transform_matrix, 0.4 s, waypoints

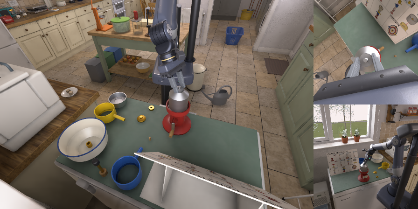R 484 75 260, 25 36 -90, 82 -57 0, 37. Base. Camera 991 58 645, -71 -12 -69, -12 99 -5
matrix: 0.517 0.819 0.247 0.484 0.738 -0.573 0.357 0.075 0.434 -0.002 -0.901 0.260; gripper: 0.037
base: 0.000 0.000 0.000

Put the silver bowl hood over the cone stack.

matrix: 0.517 0.819 0.247 0.483 0.737 -0.573 0.358 0.076 0.435 -0.003 -0.900 0.260; gripper: 0.054
